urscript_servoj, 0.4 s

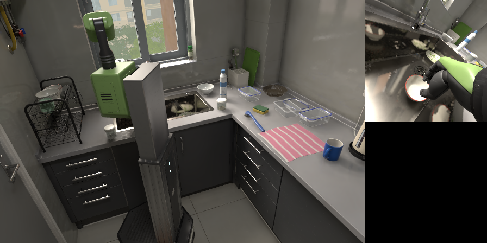R joints -23 37 102 -105 131, 210 -476 791, -4 -13 -99, -54 -83 13, 23, tips 15 27 125, 21 66 126, 4 66 125, -13 66 122. Torso joints 777. Base. Camera -541 953 1710, 23 -83 -51, -97 -22 -8
servoj([-0.3991, 0.6469, 1.7787, -1.8334, 2.2790])
rq_move(193)
set_thumb([0.015, 0.027, 0.125])
set_index([0.021, 0.066, 0.126])
set_middle([0.004, 0.066, 0.125])
set_ring([-0.013, 0.066, 0.122])
set_torso([0.777])
set_base([0.000, 0.000, 0.0000])

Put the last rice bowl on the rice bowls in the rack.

servoj([-0.2492, 0.5506, 1.4849, -1.7289, 2.2819])
rq_move(194)
set_thumb([0.015, 0.028, 0.124])
set_base([0.000, 0.000, 0.0006])
